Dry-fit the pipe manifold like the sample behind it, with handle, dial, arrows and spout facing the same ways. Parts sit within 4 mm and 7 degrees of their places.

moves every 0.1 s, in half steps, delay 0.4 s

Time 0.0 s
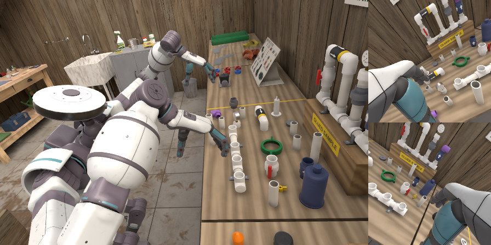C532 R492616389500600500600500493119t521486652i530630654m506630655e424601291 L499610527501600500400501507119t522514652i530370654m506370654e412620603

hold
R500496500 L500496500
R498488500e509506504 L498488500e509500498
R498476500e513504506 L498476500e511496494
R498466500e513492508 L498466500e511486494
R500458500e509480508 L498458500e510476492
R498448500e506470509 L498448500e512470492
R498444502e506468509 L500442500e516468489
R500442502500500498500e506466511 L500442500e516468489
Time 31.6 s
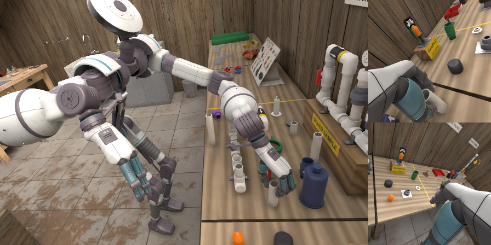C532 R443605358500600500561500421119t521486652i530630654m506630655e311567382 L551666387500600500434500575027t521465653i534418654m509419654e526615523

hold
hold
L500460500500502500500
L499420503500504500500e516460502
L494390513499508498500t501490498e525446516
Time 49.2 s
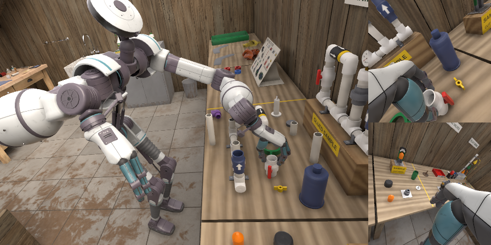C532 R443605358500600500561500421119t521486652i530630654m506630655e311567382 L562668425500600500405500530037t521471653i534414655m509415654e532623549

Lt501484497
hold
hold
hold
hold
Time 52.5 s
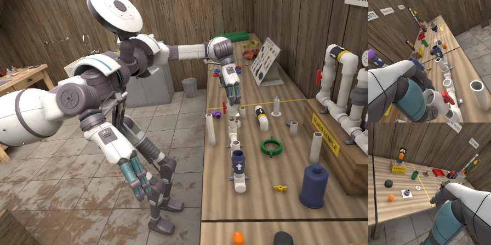C532 R443605358500600500561500421119t521486652i530630654m506630655e311567382 L535629497502600497482503598035t522470653i534415655m509415654e524600635

L499502503
L498520501502502499500
L496536500501506497500
L496536500
L498522501499502498500
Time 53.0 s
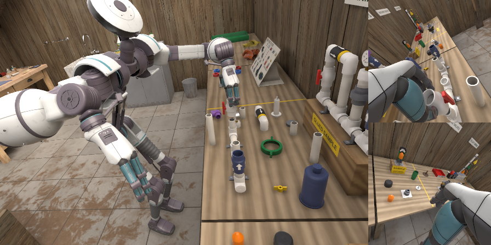C532 R443605358500600500561500421119t521486652i530630654m506630655e311567382 L534630498501600498484503599035t522470653i534415655m509415654e524601636

L500512500
L499512503
L500512500
L500510500
L500506500
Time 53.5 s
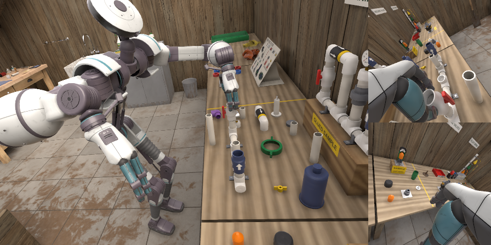C532 R443605358500600500561500421119t521486652i530630654m506630655e311567382 L534636498502600498487502599035t522470653i534415655m509415654e523603637

hold
hold
hold
hold
hold
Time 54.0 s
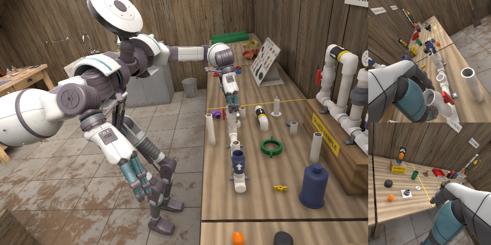C532 R443605358500600500561500421119t521486652i530630654m506630655e311567382 L534639498503600498487502599035t522470653i534415655m509415654e522605637

L500498500
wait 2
L500508500
L500518500
L498522501
L500518500t501484497
L500510500
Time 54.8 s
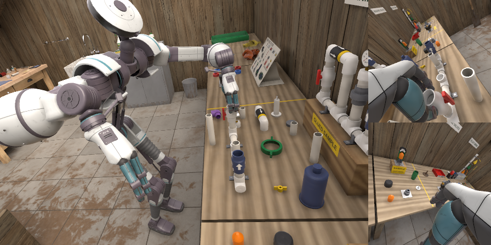C532 R443605358500600500561500421119t521486652i530630654m506630655e311567382 L534639498503600498487502599035t522470653i534415655m509415654e522605637

L500504500
hold
hold
L501502502t501492499i499505499m500504499
L501500502t501500500i500500501m500501500
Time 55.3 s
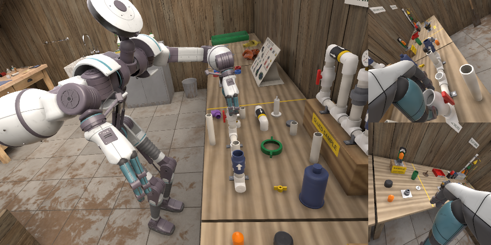C532 R443605358500600500561500421119t521486652i530630654m506630655e311567382 L534643498503600498487503599035t521470653i534415655m509415654e521606637

L500498500t500501500i500499500m500499500
L500498500m500499500
L500496500t500501500i500499500m500499500
L500492500i500499500m500498500
L498472501t500504500i500495500m500495500e506482500
L500454504500498500500t500507500i499493500m500492500e507472502
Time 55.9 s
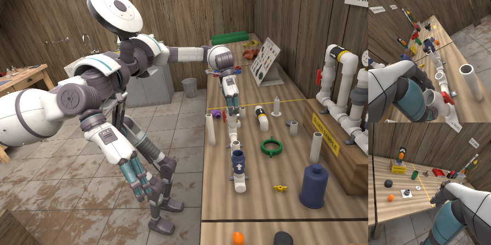C532 R443605358500600500561500421119t521486652i530630654m506630655e311567382 L534643498503600498487502599038t521472654i534413656m509415654e521606637

L503446525500492500500t500509500i499491500m500490500
L508456548500486500500t500510499i500491499m500490500
L513480578500478500500
L519504598501474502500t500503500
L521518608501472502500i500499500
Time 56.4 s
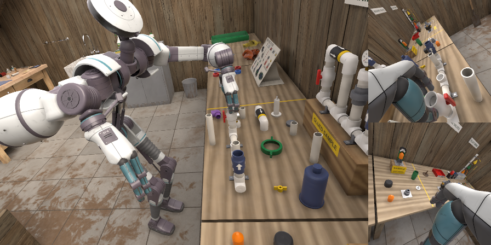C532 R443605358500600500561500421119t521486652i530630654m506630655e311567382 L534638498503600498486502599047t521476654i534408655m509409654e522603638

L521520610503472501500
L521520608503472501500
L522520607501472502500
L522520607501472502500
L521520608501472502500
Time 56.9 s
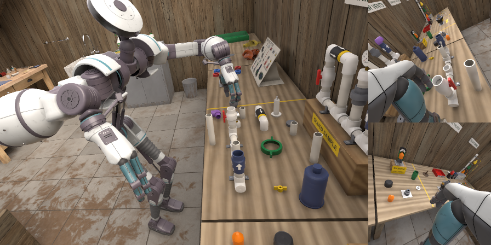C532 R443605358500600500561500421119t521486652i530630654m506630655e311567382 L538634518502600498468502595066t521485653i534399654m509399655e510596655

L521520608502474499500
L521520608502474499500
L520524606501472502500
L521532603501472502500
L521544599501472502500
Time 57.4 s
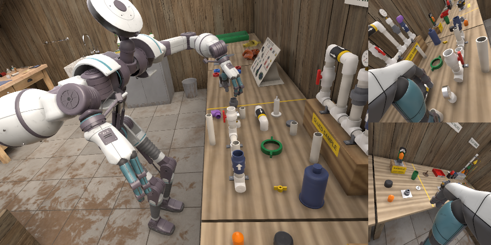C532 R443605358500600500561500421119t521486652i530630654m506630655e311567382 L543639546501600499446501584066t521485653i534399654m509399655e488584675

L520558589500472500500e455470516
L513574568500474500500e475492508
L509580544500476500500
L504556520502484499500
L501522504502494499500
